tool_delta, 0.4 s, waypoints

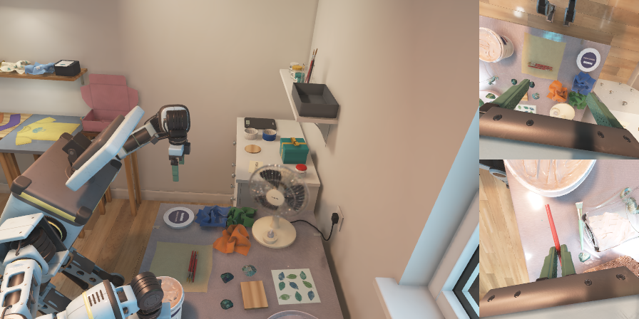R -195 969 579, 0 100 0, 98 0 20, 9. L -190 722 1098, 0 100 0, 3 0 100, 110. Base. Camera 1129, 3 52 86, 100 -6 0

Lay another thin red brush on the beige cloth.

R642546490501500514498 L500500500 B500500500
